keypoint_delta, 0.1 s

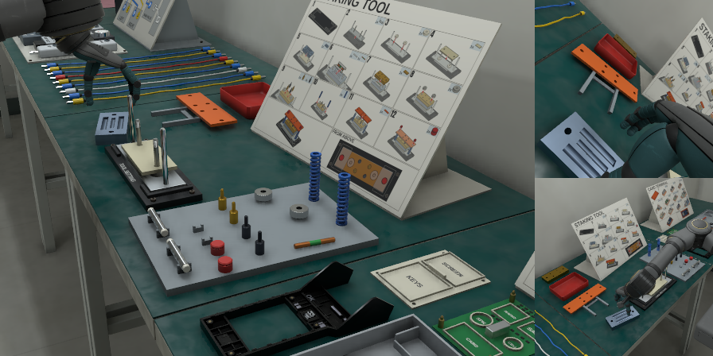R -288 365 1127, 0 100 -1, 99 0 17, 64, tips 13 1 105, 18 77 105, 3 78 105. Base. Camera 434, 0 42 91, 100 -1 0

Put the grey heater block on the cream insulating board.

R497528505496499500505499501t500501500i500499500m500500500 B500500500
